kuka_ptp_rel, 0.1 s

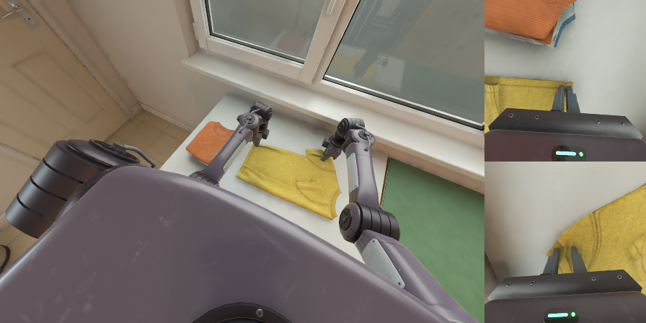R joints 42 -5 -8 41 -17 -83 -67, 634 -118 14, 0 1 -100, -100 -6 0, 23. L joints 17 -1 -2 78 -6 -95 -78, 540 193 14, 0 0 -100, 100 6 0, 4. Torso joints 750. Base. Camera 110 32 682, 41 23 -88, 49 -87 0

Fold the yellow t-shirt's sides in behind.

R: GRIP(20.0)
L: GRIP(5.3)
